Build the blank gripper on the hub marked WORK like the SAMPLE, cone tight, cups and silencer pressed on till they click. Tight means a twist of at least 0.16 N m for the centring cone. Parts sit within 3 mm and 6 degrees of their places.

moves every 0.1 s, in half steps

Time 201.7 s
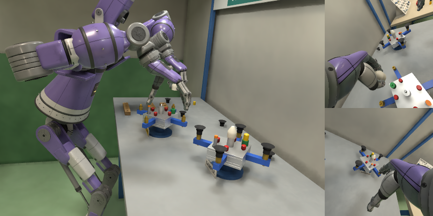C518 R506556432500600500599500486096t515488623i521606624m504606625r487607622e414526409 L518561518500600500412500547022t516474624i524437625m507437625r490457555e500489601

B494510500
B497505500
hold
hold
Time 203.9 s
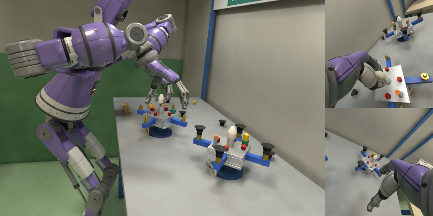C518 R505556433500600500599500487096t515488623i521606624m504606625r487607622e412525412 L504576515500600500402500518022t516474624i524437625m507437626r490457555e505495582

L506500499
L504504499
L502508500
L500510500t501480494
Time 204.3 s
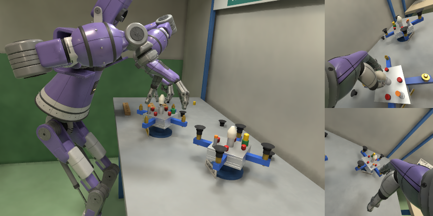C518 R505556433500600500599500486096t515488623i521606624m504606625r487607622e412525412 L504577514500600499402500518022t516474624i524437625m507437626r490457555e505495582

L500510500
L498512500
L500512500
L500510500
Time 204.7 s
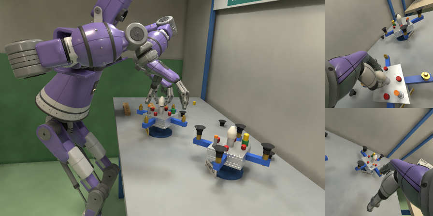C518 R505556433500600500599500486096t515488623i521606624m504606625r487607622e412525412 L504580514500600500402500518022t515474624i524437625m507437626r490457555e506497581

L500510500
hold
hold
L500500500
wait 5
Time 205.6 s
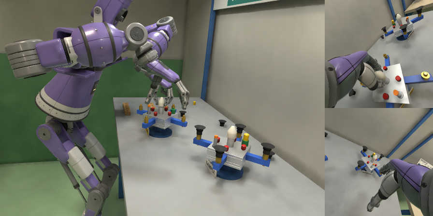C518 R505556433500600500599500486096t515488623i521606624m504606625r487607622e412525412 L504580514500600500402500518022t515474624i524437625m507438625r490457555e506498581

L502500500500524500500
L502500500500552500500t503481495m500508497
L502502500500580500500e498500580
L500502500500600502500
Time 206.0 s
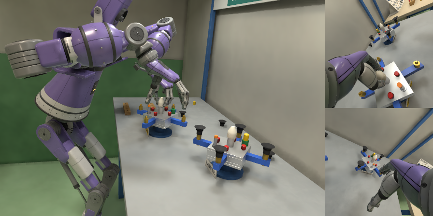C518 R505556433500600500599500487096t515488623i521606624m504606625r487607622e412525412 L504581514500600500419500558022t516475624i524437625m507438625r490457555e506498590

L500502500500608502500t501481495i498511497m499506498e484490582
L498502502500602500500t501482495
L498500502498580500500
L500502502498552500500t500483495i498512496m500507497e482460491
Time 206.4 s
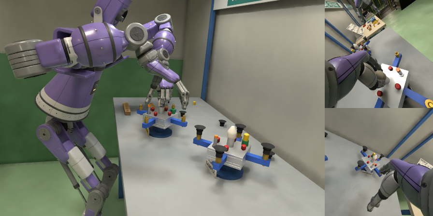C518 R505556433500600500599500486096t515488623i521606624m504606625r487607622e412525412 L504580514500600500471500596022t516474624i524436626m506437626r490457555e502494601

L500502502500536502500
L500502502500532500500e483460471
L502502502500530500500e499498496
L502500502500530500500
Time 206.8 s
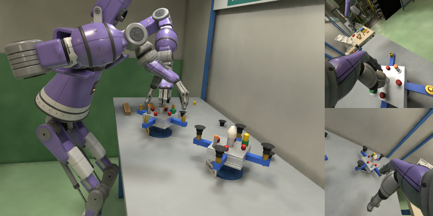C518 R505556433500600500599500486096t515488623i521606624m504606625r487607622e412525412 L504580514500600500491500600022t516474624i524436626m506437625r490457555e500487597

L502502502500532500500
L502502502502544500500e536614552
L502502502502564500500e540644540
L503502504500578502500e530632509
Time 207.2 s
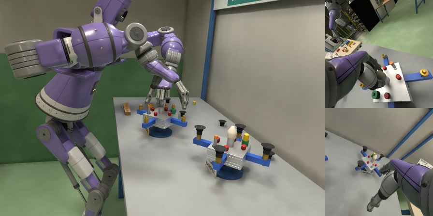C518 R505556433500600500599500486096t515488623i521606624m504606625r487607622e412525412 L504581514500600500532500595022t516474624i524436626m506437625r490457555e507509606

L503502504500592502500
L502502502502606502500t499484496m500508497
L502502502502610500500e519540411
L504502501500614500500
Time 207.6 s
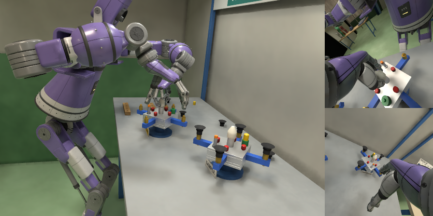C518 R505556433500600500599500486096t515488623i521606624m504606625r487607622e412525412 L504580514500600500588500547022t516473624i524435626m506436626r490457555e511525595

L505500503500614500500e506510397
L504502501502614500500e499496392
L504502501504612497500e491482396
L504500501504610497500
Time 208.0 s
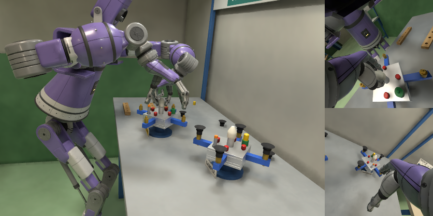C518 R505556433500600500599500486096t515488623i521606624m504606625r487607622e412525412 L504580514500600499594500466022t514472624i524435626m506435626r490457555e511525575

L504500501502594500500
L504500501502572500500
L504500501502542498500t502486496i498514496m500510496
hold
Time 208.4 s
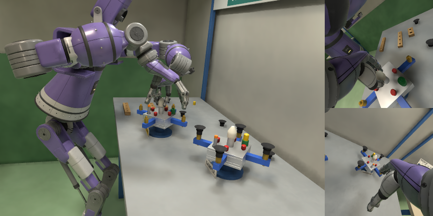C518 R505556433500600500599500487096t515488623i521606624m504606625r487607622e412525412 L504581514499600500571500429022t513473624i524436626m507436626r490457555e509525565

hold
Lt504485496
L502500500500500500500
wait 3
L500500500500500500500
hold
Lt504484496i497512496
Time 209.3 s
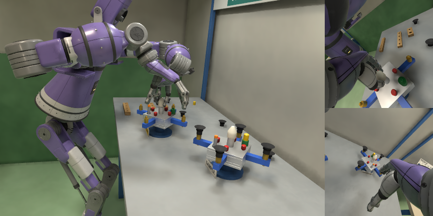C518 R505556433500600500599500486096t515488623i521606624m504606625r487607622e412525412 L503581514499600500570501429022t514474624i524437626m507436626r490457555e509525565

hold
hold
hold
hold
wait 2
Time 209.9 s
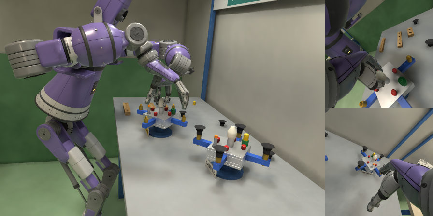C518 R505556433500600500599500486096t515488623i521606624m504606625r487607622e412525412 L503581514499600500570501429022t515474624i524437626m507437626r490457555e509525565

L504500499500492500500t503490498i499507498m500505499
L506500499502482498500t500498500i500501500m500501500e500486502
L506500499502464498500t500501500i500499500m500499500e502478512
L506500499500448498500t501502500i499499500m500499499
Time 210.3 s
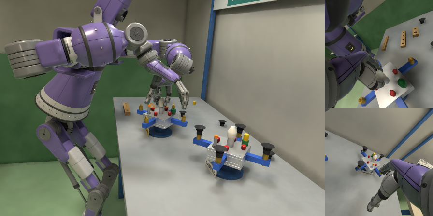C518 R505556433500600500599500486096t515488623i521606624m504606625r487607622e412525412 L504580514500600501576501435024t514474624i524435626m507435626r490457555e510522566

L504500499500426500500t501503500i499499500m500500499e509500551
L500500500500408500500t500503500i499498499m500500499
L500500500500396500500t500505500i500492499m500495499r500501503
L500500500498394500500t500503500m499495499r500501505
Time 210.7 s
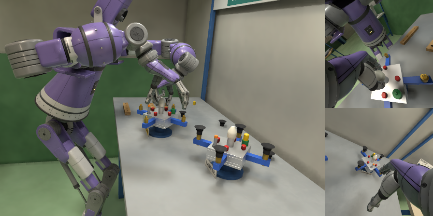C518 R505556433500600500599500487096t515488623i521606624m504606625r487607622e412525412 L504580514501600501600499497033t514478624i524431626m507430626r490458556e512523579

L500500500498396500500t500501500i500496500m499495499r500501505e500498600
L500500500498396500500m500499500r500501506
L500498500498394500500i500501500m500501500r500501505e486474594
L500498500498394502500i500501500r500501504
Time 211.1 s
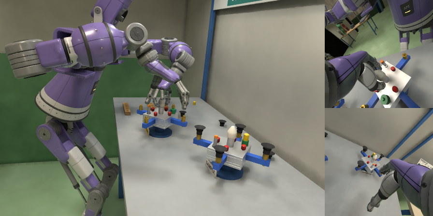C518 R505556433500600500599500487096t515488623i521606624m504606625r487607622e412525412 L504581514501600501575499566038t514479624i524427626m507427625r490459564e511521598

L500498500498402502500e479444563
L498500500498406500500
L498500500498420500500
L498500500498438500500e477416494
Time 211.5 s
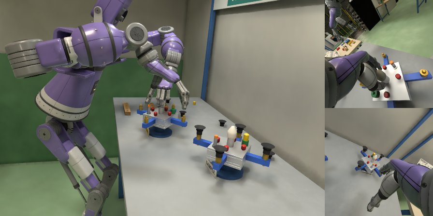C518 R505556433500600500599500486096t515488623i521606624m504606625r487607622e412525412 L504581514500600501518499598037t515479624i524427626m506427625r490460566e506507606

L500500500498448500500
L498498500500452500500e482442481
L496500501500448502500e501504506
L498500500500436500500e515546516
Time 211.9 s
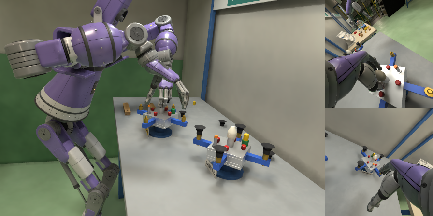C518 R505556433500600500599500486096t515488623i521606624m504606625r487607622e412525412 L504581514499600501481499598037t514479624i524427626m506427625r490460566e503497604

L502500500500426498500
L504498499498416498500
L502498498498406500500e516514444
L500500498500398500500
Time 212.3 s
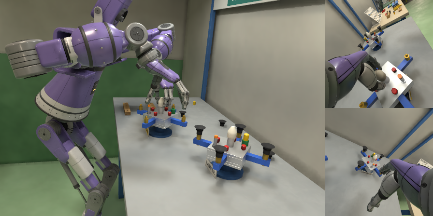C518 R505556433500600500599500486096t515488623i521606624m504606625r487607622e412525412 L504581514499600499428500569037t514479624i524427626m506428625r490460566e507504600

L500500498502398500500e513500400
L500502500502396500500
L500500500502396500500e500504398
L498502500502410500500
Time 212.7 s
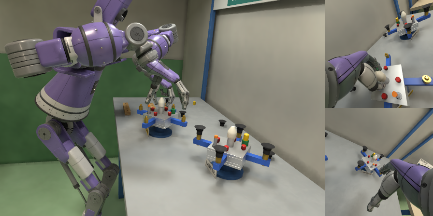C518 R505556433500600500599500486096t515488623i521606624m504606625r487607622e412525412 L504581514499600499401499510037t514479624i524427626m506428625r490460566e509506579

L498500500502432498500
L498500500502458500500
L498500500502482500500
hold
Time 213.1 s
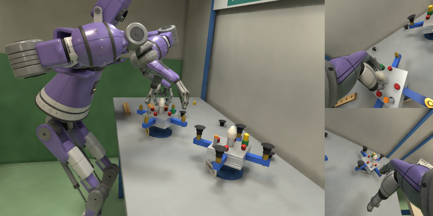C518 R505556433500600500599500487096t515488623i521606624m504606625r487607622e412525412 L504581514500600499406500467037t514479624i524427626m506428625r490460566e508508571

hold
Li500502500m500501500
Lt501495500i500505500m500505500
Li500505500
L500500500500504502500t500496500i500506500m500505500
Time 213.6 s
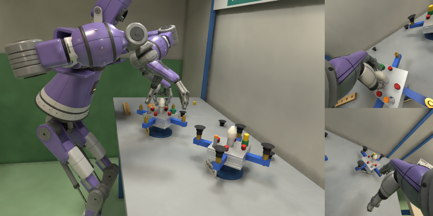C518 R505556433500600500599500487096t515488623i521606624m504606625r487607622e412525412 L504581514501600499405500467030t515476624i524432626m506431625r490460566e508508571

L500500500500524502500t500501500i500506500m500505500
L502500502500548500500i500506500m500505500e500486535
L500500502500574500500t500499500i500502500m500500499
L498500500500592500500t500491499i499503499m500502499r500500499e503486587
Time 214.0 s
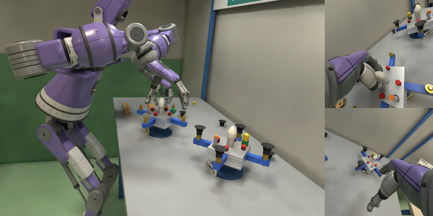C518 R505556433500600500599500487096t515488623i521606624m504606625r487607622e412525412 L504581514500600500400500500026t515477624i524436626m506436625r490460566e509505578

L498500500498602500500t501485497i499506498m500504498r500500497
L500500500498604500500t501483496i499509497m500507498e493498607
L500500500500604502500r500500497
L500500500500602502500t501483495i498511496m500509497r500500497e482490578
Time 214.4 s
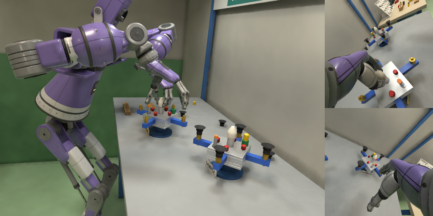C518 R505556433500600500599500487096t515488623i521606624m504606625r487607622e412525412 L504581514499600501427499568023t515473624i524436626m506436625r490460562e507505599

L500500502498588502500i498511497
L498500502498574500500r500500497e483470519
L498500502498566502500
L500500502500560502500t501485496r500499497
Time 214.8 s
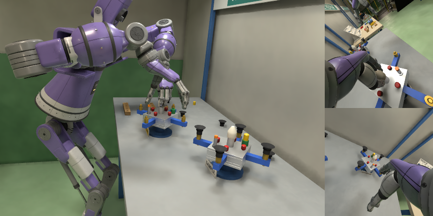C518 R505556433500600500599500486096t515488623i521606624m504606625r487607622e412525412 L504581514500600501478499597022t515473624i524435626m507435625r490460559e504498605

L502500500500554500500e505518507
L502500500500552500500e519570525
L500500502500554502500t500486496i498510497m499508497r500499499e525602528
L500500502500568502500t500488497i499509497m499506497e523614506
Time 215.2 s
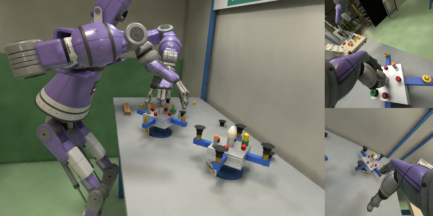C518 R505556433500600500599500487096t515488623i521606624m504606625r487607622e412525412 L504581514500600501517499599023t516473624i524436626m506436625r490458557e507509608

L500500502500588502500t500486496i498510497m500507497r499499499
L500500502500600500500t500484496i498511497m500508497r499499499
L500500502500606500500m500509497
L502500502502604500500e515524412
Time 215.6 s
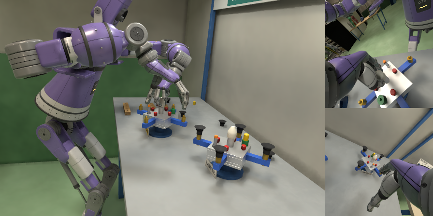C518 R505556433500600500599500486096t515488623i521606624m504606625r487607622e412525412 L504581514500600500576500565022t515472624i524435626m506435625r489457555e511526599

L502500500502604500500i498512496
L502500500502604500500m500510496e503502404
L500500502502604500500e498488401
L502500502502604498500e492482410
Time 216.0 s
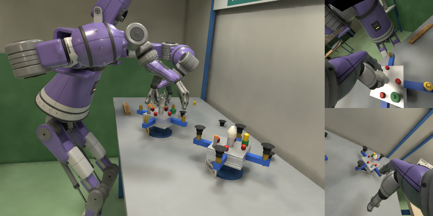C518 R505556433500600500599500486096t515488623i521606624m504606625r487607622e412525412 L504581514500600500600500495022t514473624i524436626m506435625r489457555e512527579

L502500502500606498500t502486496i498511497
L502500500500590500500i498510497
L502500500502572500500t503484496i498511497
L502500500502542498500t502486496i499510497m500509497
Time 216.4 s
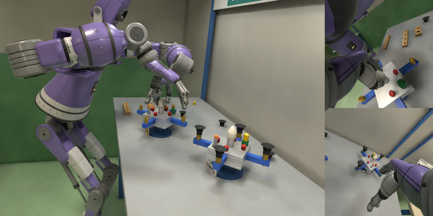C518 R505556433500600500599500486096t515488623i521606624m504606625r487607622e412525412 L504581514500600500575500434022t514473624i524436626m506436625r489457555e510526565

L502500500502518498500t502484496i499511497
hold
Lm499510496
L500500500500500500500
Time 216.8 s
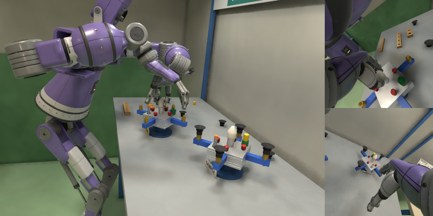C518 R505556433500600500599500487096t515488623i521606624m504606625r487607622e412525412 L504581514500600501570501428022t514473624i525436626m506436625r489457555e509526564

hold
hold
hold
hold
L502500500500492500500t501492498i499505498m500505498
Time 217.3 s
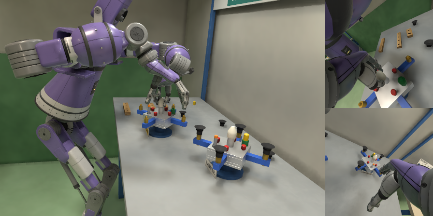C518 R505556433500600500599500486096t515488623i521606624m504606625r487607622e412525412 L504581514500600501569501428022t514473624i525436626m506436625r489457555e509526564

L502498500500480498500t500499500i499500500m500501500e502486510
L502498500500464498500t500501500i500499500m500499500e504478520
L502500500498448500500t501502500i500499500m500499500
L502500500498426500500t501502500i500498500m500499500e511502549
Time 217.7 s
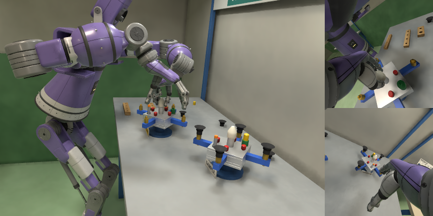C518 R505556433500600500599500486096t515488623i521606624m504606625r487607622e412525412 L504580514501600501585500447026t514475624i525434626m506433626r489457555e510524568

L500500500498406500500t501503500i500497500m500498500
L500500500500398500500t500505500i499492499m500494499r500501504
L500500500500396500500t500503500i499494499m500494499r500501505
L500500500498394500500i499497500m501497500r501501505e500500600
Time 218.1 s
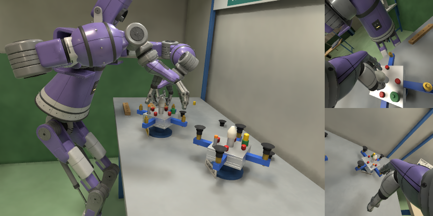C518 R505556433500600500599500487096t515488623i521606624m504606625r487607622e412525412 L504580514501600501599499516037t514479624i524427625m506428625r489458559e512526584

L500500502498396500500r501501505
L500500502498398500500t501500500r500501505e488480590
L500500500498398500500r500501504
L498500500498404500500e481452562
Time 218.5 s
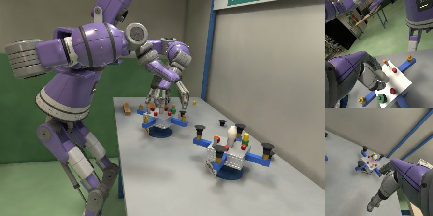C518 R505556433500600500599500487096t515488623i521606624m504606625r487607622e412525412 L504581514501600502568498573037t515479624i524427626m507427625r490459564e510522602

L498500500498412500500
L500500500498422498500
L498500498498432500500e482426503
L498498500498440500500
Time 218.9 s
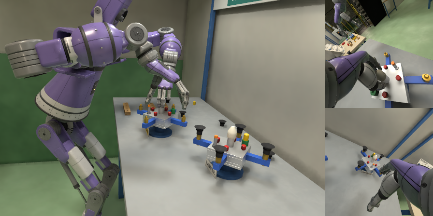C518 R505556433500600500599500486096t515488623i521606624m504606625r487607622e412525412 L504581514500600501512499599037t515479624i524427626m507427625r490460566e506508608

L498500500500442500500e487444484
L496502501500438500500
L500500500500430500500
L502498498498426500500e511518482
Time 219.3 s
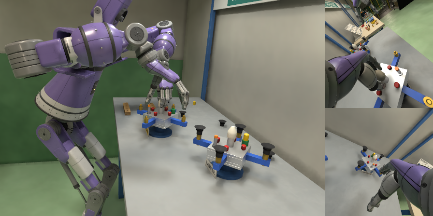C518 R505556433500600500599500486096t515488623i521606624m504606625r487607622e412525412 L504581515499600501463498593037t515479624i524427626m507427625r490460566e505502605

L502498498498414500500
L500500498500402500500
L500498498500398498500e514502406
L500500500502396498500
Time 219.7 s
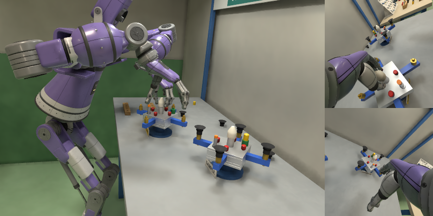C518 R505556433500600500599500486096t515488623i521606624m504606625r487607622e412525412 L504581514499600500413499549037t515479624i524427626m507427625r490460566e508505593

L502500500502394500500e503504394
L500502500502400500500
L498500500502414500500e496512421
L498500500502438500500
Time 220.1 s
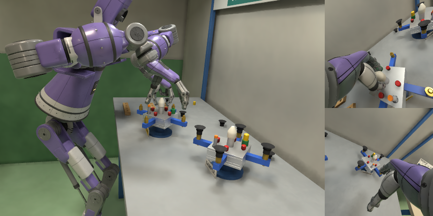C518 R505556433500600500599500486096t515488623i521606624m504606625r487607622e412525412 L504581514500600499401500487037t515479624i524427626m507427625r490460566e509507574

L498502500502464502500
hold
L500500500500498500500
hold
